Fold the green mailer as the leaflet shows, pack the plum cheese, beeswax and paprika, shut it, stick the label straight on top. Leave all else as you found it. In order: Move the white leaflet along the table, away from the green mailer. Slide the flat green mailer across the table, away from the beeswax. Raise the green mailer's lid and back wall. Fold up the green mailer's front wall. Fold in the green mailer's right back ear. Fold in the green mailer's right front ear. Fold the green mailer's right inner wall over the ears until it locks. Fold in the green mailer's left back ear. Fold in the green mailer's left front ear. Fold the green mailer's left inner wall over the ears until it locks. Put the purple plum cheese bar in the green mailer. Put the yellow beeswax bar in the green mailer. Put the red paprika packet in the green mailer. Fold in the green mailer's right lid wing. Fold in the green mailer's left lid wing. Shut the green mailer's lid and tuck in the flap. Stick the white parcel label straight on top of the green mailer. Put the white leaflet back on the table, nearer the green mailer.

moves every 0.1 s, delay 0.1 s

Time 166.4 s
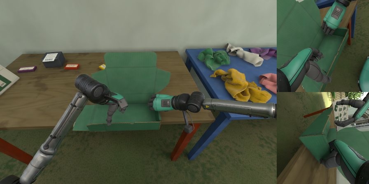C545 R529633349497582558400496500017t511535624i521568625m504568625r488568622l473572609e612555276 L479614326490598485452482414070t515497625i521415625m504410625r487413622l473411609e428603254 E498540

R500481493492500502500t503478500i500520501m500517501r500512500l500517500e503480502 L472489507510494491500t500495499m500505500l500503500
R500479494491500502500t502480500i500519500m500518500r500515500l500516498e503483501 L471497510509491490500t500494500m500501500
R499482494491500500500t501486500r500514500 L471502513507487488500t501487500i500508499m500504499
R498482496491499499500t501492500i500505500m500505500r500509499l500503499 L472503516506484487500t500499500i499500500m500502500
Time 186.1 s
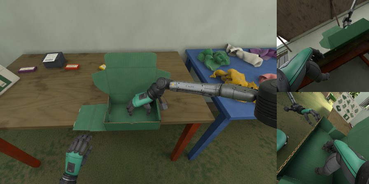C545 R507640344500600501400500501070t515504624i521590625m504589625r488590621l472592608e586558294 L445656316525526593493597475055t515488624i521418625m504418625r487417622l473416609e435608207 E498540

L500497521499499500500
L499488512496499501500
L499475506493500502500
L498468503490502503500m500499500
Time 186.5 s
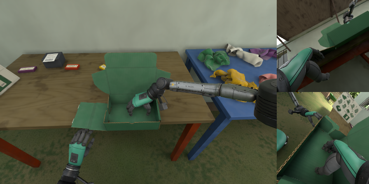C545 R507640344500600501400500501070t515504624i521590625m504590625r488590621l472592608e586558294 L446653323524529593493596472054t515488624i521418625m504419625r487417622l473416609e436610212 E498540

L497468504487505504500m500498500
L496470506484509505500
Rm499502502 L496472508482511505500m500497500
L498473509483512506500
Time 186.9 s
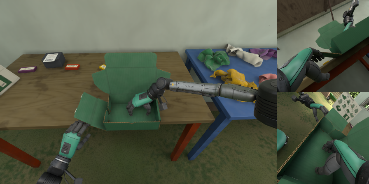C545 R506640345500600501400500501070t515504624i521590625m504590625r488590621l472592608e586558295 L444640324529549582483587454054t515488624i521419625m504418625r487417622l473416609e424603201 E498540

L500474510484514506500m499500500
L501474511485515507500i500498500m500501500
L503474512486515508500
Rm500502501 L504477511488513509500
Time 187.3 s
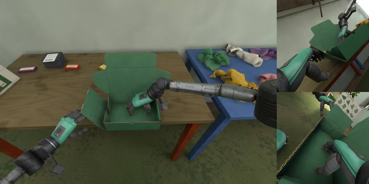C545 R506640344499600501400499501070t515504624i521590625m504589626r488590621l472592608e586559294 L445629327538569562464573441055t515488624i521419625m504418625r487417622l473416609e397588208 E498540

L505481510490511510500
L507484510491510510500i501499500
L506486509492508508500
L504490507495506506500
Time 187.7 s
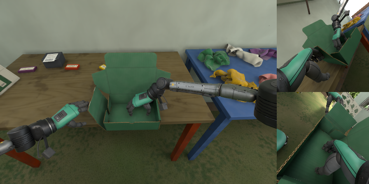C545 R506640344500600501400500501070t515504624i521590625m504589625r488590621l472592608e586559294 L448622330536582545446557439055t515488624i521418625m504418625r487417622l473416609e380566226 E498540

L504492506496505505500
L504493506496505505500
L504493506497505505500
L505494505496505505500
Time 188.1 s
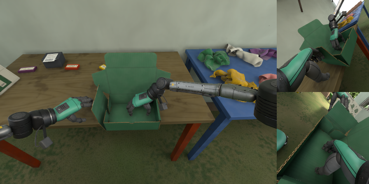C545 R507640344500600501400500501070t515504624i521590625m504589625r488590621l472592608e586558294 L450619332532587538437549440055t515488624i521418625m504418625r487417622l473416609e377555236 E498540

L506492507496506506500e501490515
L508489511496509509500i500498500e502492517
L510488513495511512500
L511486516496513514500i499498500
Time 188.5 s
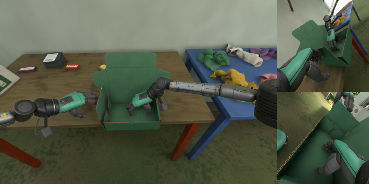C545 R507640345500600501400500501070t515504624i521590625m504589625r488590621l472592608e586559294 L453615334526592530426539445055t515488624i521418625m504418625r487417622l473416609e378550243 E498540

L512487517498515515500
L515489517500516515500
L517491517502516514500i500499500
L519494516505516513500
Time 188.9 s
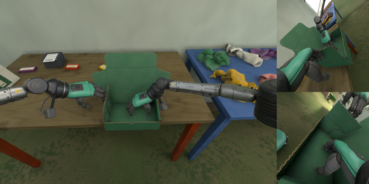C545 R507640344500600501400500501070t515504624i521590625m504589625r488590621l472592608e586558294 L458610340511596524409520463055t515488624i520418625m504418625r487417622l473416609e381549254 E498540

L520497515507516512500
L518503512509515509500
L515510509511513506500
L512514507511510503500
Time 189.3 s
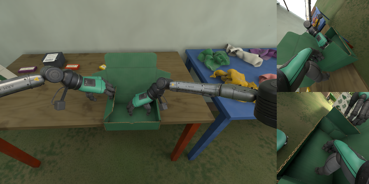C545 R506640344500600501400500501070t515504624i521590625m504589625r488590621l472592608e586559294 L465609345503594534401508486054t515488624i521420625m504418625r487417622l473416609e387549265 E498540

L511516505509508501500
L509516503507506500500i501496500
L508515501506504500500i501495501
L505514501505501500500
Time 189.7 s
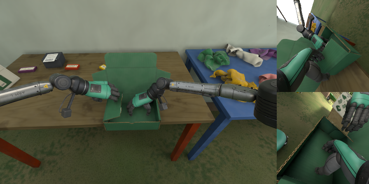C545 R507640345500600501400500501070t515504624i521590625m504589625r488590621l472592608e586559294 L469615347505589545400507498054t515488624i521420625m504418625r487417622l473416609e389553267 E498540

L503513500504500500500
L500510501
L497509501501500500500
L493507501i500499499
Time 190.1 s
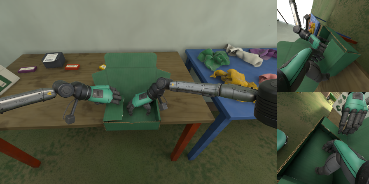C545 R506640345500600501400500501070t515504624i521590625m504590625r488590621l472592608e586558294 L470619347506587550400507499056t515488624i521416626m504418625r487417622l473416609e389555266 E498540

L490506501i500501499
Rt499506500 Li500503499
Rt499506500 L497502502i501503500
Rt499506501 Li501503500
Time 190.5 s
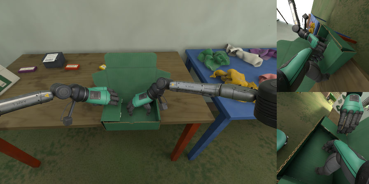C545 R507640345500600501400500501070t515504624i521590625m504590625r488590621l472592608e586558294 L468620347506586550400508499056t515488624i521415625m504418625r487417622l473416609e388555265 E498540

Li501503500
Li500504500
L499504502
L499507502i500505500
L499509503
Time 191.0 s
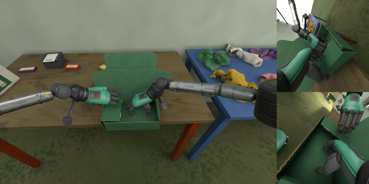C545 R506640345500600501400500501070t515505625i521590625m504590625r488590621l472592608e586558295 L468620347506586550400508499056t515488624i521416625m504418625r487417622l473416609e388556265 E498540

Rt500503500i500499500m500501501 L499511503500500501500
Rt500504500i500497500m500499500 L499512503i501505501
Rt500507500i500495500m500498500 L499513503501500501500
Rt500507500i500497500 L499514504502500502500
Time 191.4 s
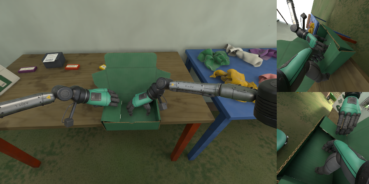C545 R506640345500600501400500501069t515504625i521588625m504589625r488590621l472592608e585558295 L468623347506586550400508499055t515488624i521418625m504418625r487417622l473416609e389557265 E498540

Rt500506500 L499515504503500502500i501504500e503501504
Rt500504500i500499500 L499516505504499503500
Ri500500501m500499500 L498515506505499503500
Rt500503500 L498514505505500502500i500501500
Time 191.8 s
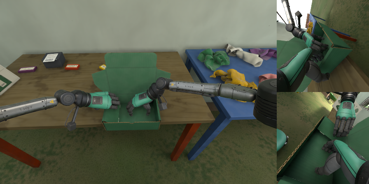C545 R506640344500600501400500501069t515504624i521587625m504589625r488590621l472592608e585558295 L468628348504584554400506499054t515488624i522420626m504418625r487417622l473416609e390558266 E498540

Ri500501500 L499514504503500501500
Rt500502500m500500501 L501513503502500501500i499500500
L502511503
hold
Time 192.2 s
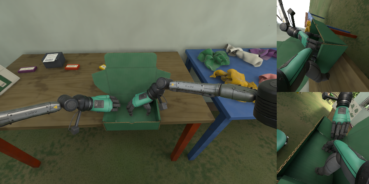C545 R506640344500600500400500501069t515504624i521588625m504588625r488590621l472592608e585559294 L467633349503581559400504499054t515488624i521420626m504418625r487417622l473416609e391560267 E498540

L500503502
Li500500499
Ri500501500
Rt500502500 Lt500497500i500501500m500503500r500503500l500503500
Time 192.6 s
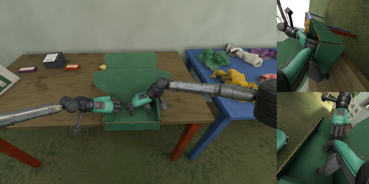C545 R506640344500600501400500501069t515504624i521587625m504588625r488590621l472592608e585559294 L468635350503581559400504499055t515488624i521419625m504418625r487417622l473416609e392561267 E498540

Lt500495500i500500501m500505500r500505500l500505500
Lt500495500m500505500r500505500l500505500
Lt500496500m500505500r500505500l500505500
Lt500496500i501500500m500502500r500505500l500505500
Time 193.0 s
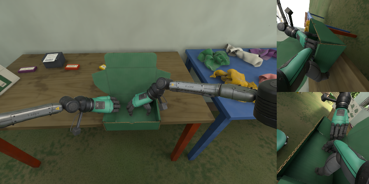C545 R506640344500600501400500501069t515503624i521587625m504588625r488590621l472592608e586559294 L468635350503581559400504499049t515484624i521417626m504422625r487422622l473420609e392561267 E498540

Lt500496500m500499500r500505500l500505500
Lt500496500m500499500r500505500l500505500
Lt500496500r500505500l500505500
Lt500496500r500505500l500505500
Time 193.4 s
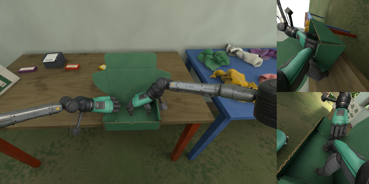C545 R506640344500600501400500501069t515503624i521587625m504588625r488590621l472592608e586559294 L468635350503581559400504499045t515480624i521417626m504422625r487428622l473426609e392561267 E498540

Lt500496500i499500500r500503500l500505500
Lt499496500r500500499l500505500
Lt499496500l500505500
Lt500496500l500505500
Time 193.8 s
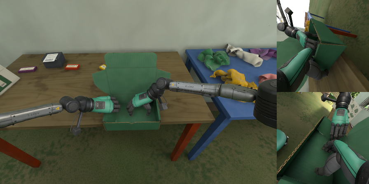C545 R506640344500600501400500501069t515504624i521588625m504588625r488590621l472592608e586559294 L468635350503581559400504499041t515475624i521417626m504422625r487430622l473433609e392561267 E498540

Lt500496500i501499500l500505500
Lt500496500r500500501l500505500
Lt500496500l500505500
Lt500496499i500503500m500502500r500495500l499491501
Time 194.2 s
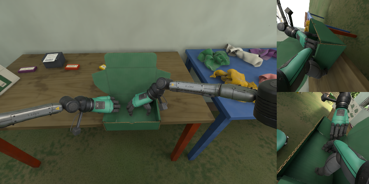C545 R506640344500600501400500501069t515503624i521587625m504588625r488590621l472592608e586559294 L468635350502581559400504499037t515471625i521416626m504422625r487429621l473439609e392561267 E498540

Lt502484494i499510499m500506498r500496499l500482500
Lt503472488i499516498m500510497
Lt503470487i500516498m500510498
Lt503472488i500512498m500509499r501504500l500500499
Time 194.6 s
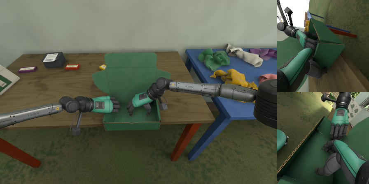C545 R506640344500600501400500501069t515503624i521587625m504588625r488590621l472592608e586559294 L467635350502581559400503499026t515465623i521423625m504426624r487425621l472425610e392560267 E498540

Li500511498m500508499l500501500
Lt503473488i500512498m500509498l500502500
Lr500504500l500502500
hold
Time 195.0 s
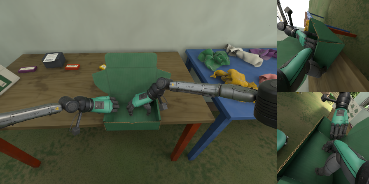C545 R507640344499600501400499501069t515503624i521587625m504587625r488590621l472592608e586559294 L467635350502581559400503499021t515463623i521426625m504429624r488429621l473424609e392560267 E498540

Li500510498m500507498l500502500
L504499500r499498500l500502500
Lr500497500l500502500
L504499501
Lr500501500
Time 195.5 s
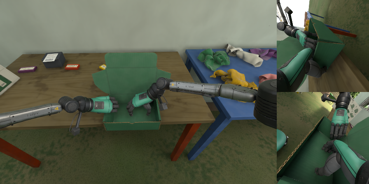C545 R507640344499600501400499501069t515503624i521587625m504587625r488590621l472592608e586559294 L467635350502581559400503499020t515463623i521427625m504429624r487430621l473427609e392560267 E498540

Lr500504499l500499500
L503498500
Lm501507498r500500501
Lr500498501
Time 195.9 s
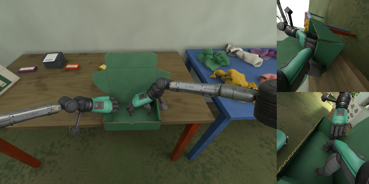C545 R506640344499600501400499501069t515503624i521587625m504587625r488590621l472592608e586559294 L467635350502581559400503499020t515462623i521426625m504429624r488432621l473427609e392560267 E498540

L503498500499500499500
L502497500499500496500r500498500l500501500
L501496500500500492500
L500495500500500488500t503472487i499512497m500510497r500504499l500502500
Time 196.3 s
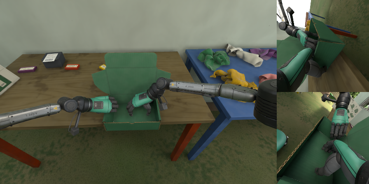C545 R506640344499600500400499501069t515503624i521587625m504587625r488590621l472592608e586559294 L466635349505581558400507499019t515462623i521426625m504429625r488429622l473427609e391561266 E498540

L499493500501500486500
L499493501501500489500m500511497l500502500
L500493502501500494500i500511498m500511497
L502494502500500501500r500504499l500502500
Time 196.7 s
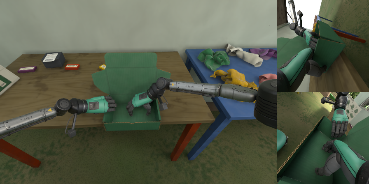C545 R506640344499600500400499501069t515503624i521587625m504587625r488590621l472592608e586559294 L465634349517580558402521499016t515460623i521429624m505429625r488430622l473429609e390568260 E498540

Rt500502501m500502501 L503495501500500506500t503473487m500511496r500505499
L504497501500500512500
L504498501500500514500t502472487l500501500e502467523
L502497501501500510500l500501500
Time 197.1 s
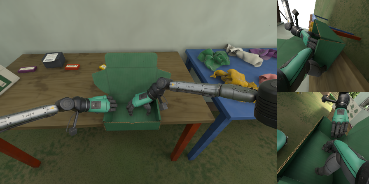C545 R506640344499600500400499501069t515503624i521587625m504587625r488590621l472592608e586559294 L466634349507581558400509499015t517461623i521430624m504431625r488433621l473431609e391563264 E498540

Lt501471486i500510498
hold
hold
L501497501499500493500
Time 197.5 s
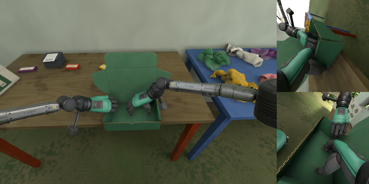C545 R506640344500600500400500501069t515503624i521587625m504587625r488590621l472592608e586558294 L466634349503581559400504500015t517461624i521430625m504432625r488433621l473431609e391557268 E498540

L500496501500500486500
L499496501500499485500
L499495501501499488500t500471485m500510497r500503499l500501500
hold
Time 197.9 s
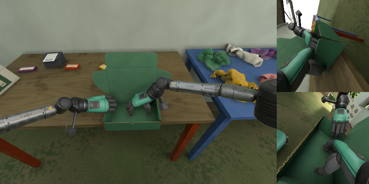C545 R506639344499600500400499501069t515503624i521587625m505587625r488590621l472592608e586558294 L466633349515580558402519499013t516460624i521432624m504432625r487432621l473431609e390564262 E498540

Li499507498
L502496501500500503500
L503496501500500507500r501505499
L504497501500500512500t501472486l500502500
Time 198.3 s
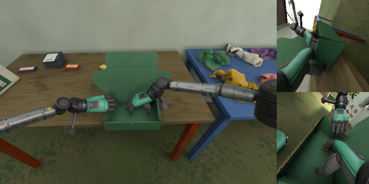C545 R506639344499600500400499501069t515503624i521587625m504587625r488590621l472592608e586559294 L466633349515580558402518499013t515460623i521432624m504432625r487432621l473431609e390565261 E498540

L504498501500500514500t501471486i500508498m500510497
L502497501500500510500l500501500
Lt500470485l500501500
Li500509498
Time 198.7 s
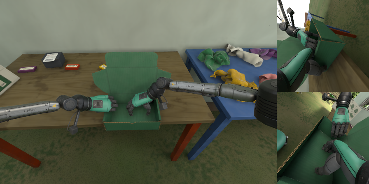C545 R506639344499600500400499501069t515503624i521587625m504587625r488590621l472592608e586558294 L466633349502581558400503500012t517460624i521432624m504433625r488434621l473433609e391555269 E498540

hold
L501498501500500498500r500503499
L501497500500500492500
L500496500500499486500
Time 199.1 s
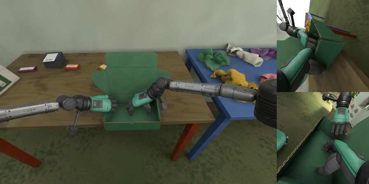C545 R506639344499600500400499501069t515503624i521587625m504587625r488590621l472592608e586558294 L466633349504581558400505500012t516460624i521432624m504433625r488434621l473433609e391555269 E498540

L500495500500499486500
L500495501501500489500t500471485i500507498
L501495501501500493500i500506498
L501495501501500497500l500503500
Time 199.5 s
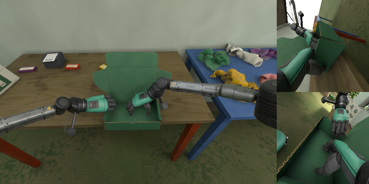C545 R506639344498600500400498501069t515503624i521587625m504587625r488590621l472592608e586559294 L465633349517580558402521499010t515459624i521434624m504434625r488433621l473431609e390564261 E498540

L503496501500500502500i499505498
L504496501500500507500
L505497501500499512500i500505499l500503499
L505497501500499514500i500505499l500501499e506457528
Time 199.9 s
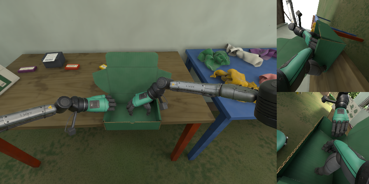C545 R506639344499600500400499501069t515503624i521587625m504587625r488590621l472592608e586559294 L466633349511581558401515499010t515459624i521434624m504434625r488433621l473433610e390562263 E498540

L503496501501500509500t500470485i500507499m500510496l500502500e506466521
Ll500501500e502485507
L501497500500500501500
hold
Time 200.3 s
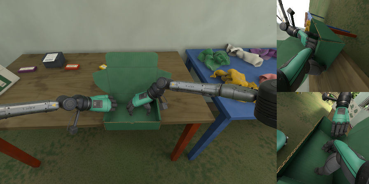C545 R506639344499600500400499501069t515503624i521587625m504587625r488590621l472592608e586559294 L466633349502581559400504499009t516459624i521434625m503435625r488435621l473435609e392551271 E498540

Lm501510496
hold
L502497501500500498500
L500497501500500492500
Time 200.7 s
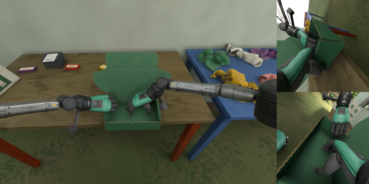C545 R506639344499600500400499501069t515503624i521587625m504587625r488590621l472592608e586559294 L466633349502581558400503499009t516459624i521434625m504435625r488435621l473435609e392550271 E498540

L498496500500500486500
L496496500501500485500i500507498
L496495501501500487500i500506498l500502500
L497495502501499491500t500470485m500510496r500504499
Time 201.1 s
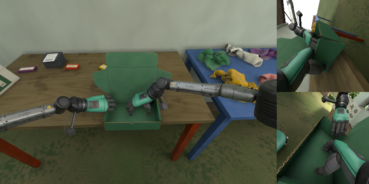C545 R506639344499600500400499501069t515503624i521587625m505587625r488590621l472592608e586559294 L465633349516580558402520500006t515457623i521437624m504436625r488434621l473431609e390562263 E498540

L498495502501499496500t500471485
L499496501501499502500
L500496501500499506500r500506498
L502497501500499511500m501510496
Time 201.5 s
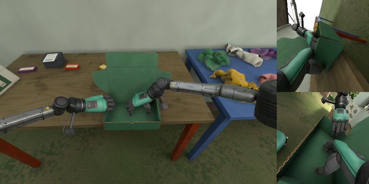C545 R506639344498600500400498501069t515503625i521587625m504588625r488590621l472592608e586559294 L464633349516580558402520500005t515456623i521437624m504436625r488433621l473430610e389564261 E498540

L502498501500499515500e504463524
L501498501500499511500l500505499
L500497501500499505500i499506499m500510496
Lt500473486m500511496
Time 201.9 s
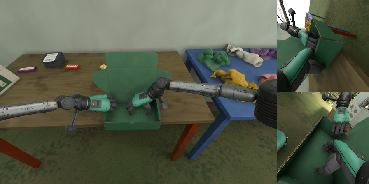C545 R506639344499600500400499501069t515503624i521587625m504587625r488590621l472592608e586559294 L465633349502581558400503499004t515455623i521436624m505436625r488435621l473435609e391552269 E498540

hold
Lt500474487
L500501501t499479490i500504499m500510497r500503499
L501505501t498481491i500502499m500509497
L501509500t498483492i500501500m500508497
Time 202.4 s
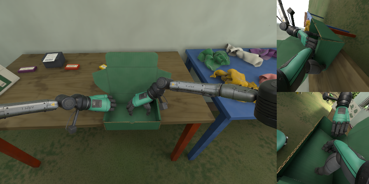C545 R506639344499600501400499501069t515503624i521587625m504587625r488590621l472592608e586559294 L465633350502581558400503499004t515455624i521436624m504436625r488435621l473435609e391551270 E498540

L502510500t498484493i501500500r501502500
L502513500t498485493m500507497l500501500
L502516500t499486494
L503519500i500499500m501506498
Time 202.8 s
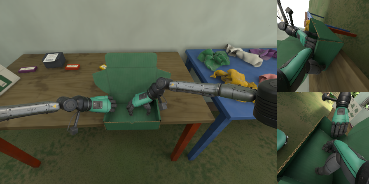C545 R507640345500600501400500501069t515503624i521588625m504587625r488590621l472592608e586559295 L465635350502580560400503499005t513456623i522435624m504437625r488436621l472436609e392553271 E498540

L503519500t504486495i499504499m501505499
L502517499t507483494r499501500
L502516499i499503499m500503499
L502516499
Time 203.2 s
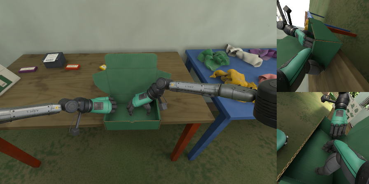C545 R507640345500600501400500501069t514503624i521588625m504588625r488590621l472592608e585559295 L465637351502580559400504498005t510458624i521437624m504438624r488437621l473436609e393554272 E498540

Lm500503499
hold
hold
hold
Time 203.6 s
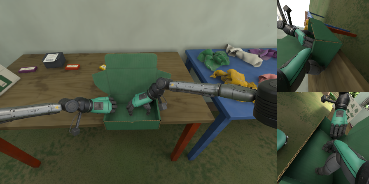C545 R506640345500600501400500501070t514503624i521588625m504588625r488590621l472592608e586559295 L466637351502581559400504498005t510458624i521438624m504438624r487437621l473436609e393554272 E498540

R502504500i500501500 L502510499t507479491i500503499m500504499r500501500
R501498501500500500500t501500500i500503500m500503500r500502500l500501500 L501505500t509469485i500508498m500507498r501503499
R500492504t501496500i500505500m500504500r500504500l500503499 L501503502500500500500t509468483i500509497
R499487506t500495500i500505500m500505500r500505500l500504499 L501502503i500510497m500509497l500501500
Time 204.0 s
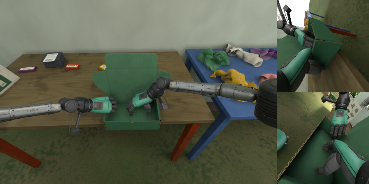C545 R507639344500600501400500501070t515504625i521589625m504589625r488590621l472592608e586558294 L466636350502581559400503498004t510457623i521438624m504437625r487437621l473436609e393553271 E498540

R498487509t500496500 L498502506t508469484r500504499
R497489513 L497502510i499511496m501510496
R496488517 L496502515
R495487520 L496502518
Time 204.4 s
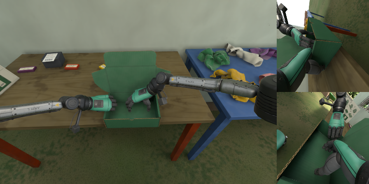C545 R506634348500600501400500501080t515499625i521594625m504594625r488595621l473594607e585556295 L465636353502581559400503498004t511456623i521437624m504437625r488436621l473436609e393555271 E498540

R495485522 L495502520
R495484523 L495502521500499499500
R495484523500499500500 L495502522
R495484523 L494502522
